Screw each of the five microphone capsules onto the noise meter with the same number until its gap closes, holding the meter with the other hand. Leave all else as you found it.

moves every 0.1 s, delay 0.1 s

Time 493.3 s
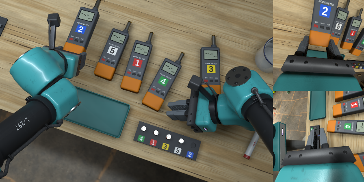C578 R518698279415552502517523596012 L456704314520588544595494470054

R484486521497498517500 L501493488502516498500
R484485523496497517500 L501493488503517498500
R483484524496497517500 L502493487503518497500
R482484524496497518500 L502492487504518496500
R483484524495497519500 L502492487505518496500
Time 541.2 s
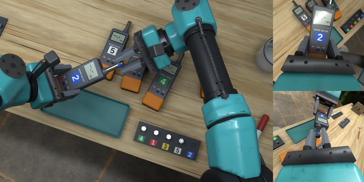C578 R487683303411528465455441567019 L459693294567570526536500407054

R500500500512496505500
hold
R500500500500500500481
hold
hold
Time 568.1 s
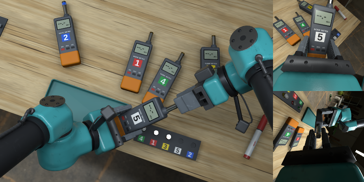C578 R522680279422553468472424442019 L497697271582547533538500407054

R500500500542471517500
R500500500542472517500
R500500500541472517500
R501500500542472517500
R500500500542472516500
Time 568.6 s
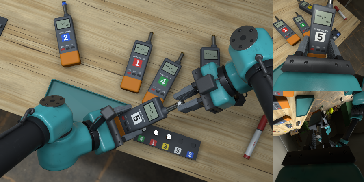C578 R522680279421553467532489406019 L497697271582547533538500407054

R500500500541472516500
R500500500541472517500
R500500500542471517500
R500500500541472517500
R500500500542472517500
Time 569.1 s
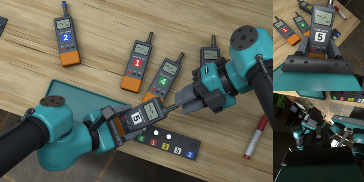C578 R522680279422553467562565456019 L497697271582547533538500407054

R500500500542472517500
R500500500542472517500
R500500500542472517500
R500500500542471517500
R500500500542471516500
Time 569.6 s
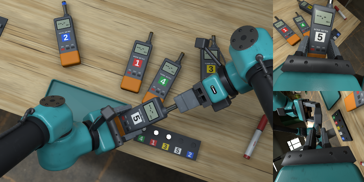C578 R522680279421552468536582545019 L497697271582547533538500407054

R500500500541472516500
R500499500542472517500
R500500500541472517500
R500500500541472517500
R500501500542472517500
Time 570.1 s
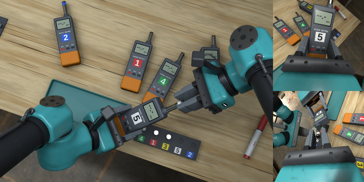C578 R522680279422553467477524594019 L497697271582547533538500407054

R500500500542472517500
R500500500542472517500
R500500500542472517500
R500500500535476514500
R500500500520487508500
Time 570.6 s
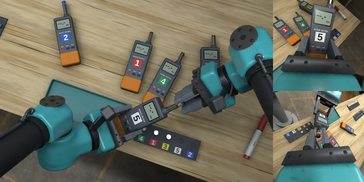C578 R522680279421553467439445557019 L497697271582547533538500407054

hold
hold
R500500500500500500489
hold
hold
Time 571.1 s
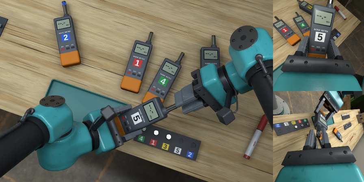C578 R522680279421553468438432539018 L497697271582547533538500407054

hold
R500500500493504497500
R500500500477515490496
R500500500464524485500
R500500500460527484500
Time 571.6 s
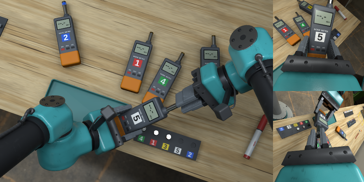C578 R522680279422553467439443555012 L497697271582547533538500407054

R500500500459528483500
R500500500458529483500
R500500500458528483500
R500500500458528483500
R500500500458529483500
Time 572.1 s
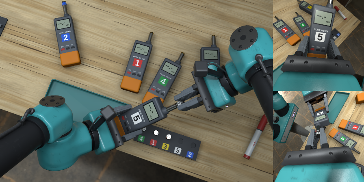C578 R522680279422553467474521594012 L497697271582547533538500407054

R500500500458529483500
R500500501459528483500
R500500501458528483500
R500500500459528483500
R500500500459529483500
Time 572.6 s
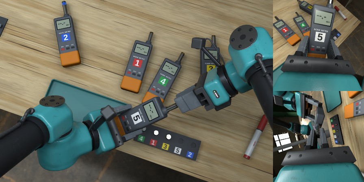C578 R522680279422553467534581549012 L497697271582547534538500408054

R500500500458529483500
R500500500459528483500
R500500500458528483500
R500500500458529483500
R500500501458529483500
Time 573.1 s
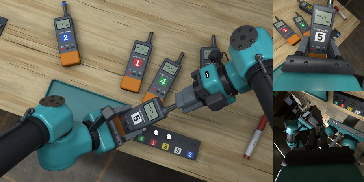C578 R522680279422553467562567459012 L497697271582547534538500407054

R500500500458529483500
R500500500459528483500
R500500500458528483500
R500500500459528483500
R500500500459528483500
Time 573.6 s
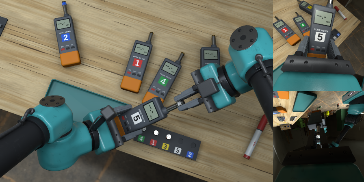C578 R522680279422553467533491406012 L497697271582547533538500407054

R500500500458529483500
R500500501458529483500
R500500500459528483500
R500500500458528483500
R500500500458529483500
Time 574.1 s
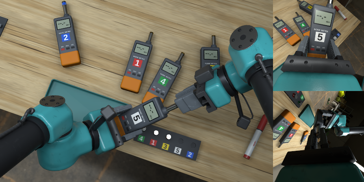C578 R522680279422553467475425440012 L497697271582547533538500407054

R500500500460527483500
R500500500475517489500
R500500501491507496500
hold
hold
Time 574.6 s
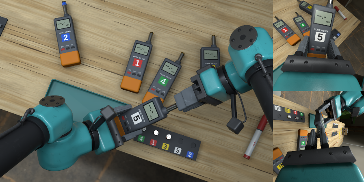C578 R522680279422553467444417500012 L497697271582547534538500407054

R500500500501500500510
R500500500500500500507
hold
hold
R500500500502498501500
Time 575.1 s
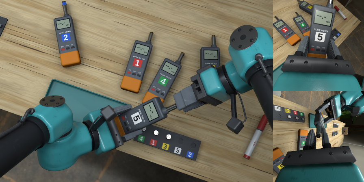C578 R522680279421553467444417501019 L497697271582547533538500407054

R500500500516489506500
R500500500532479513500
R500500499540473516500
R501500500542472517500
R500500500542472517500
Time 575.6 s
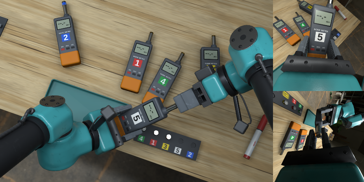C578 R522680279421553467459416463019 L497697271582547533538500407054

R500500500541472517500
R500500500542472517500
R500500500542472517500
R500500500541472516500
R500500500542471517500
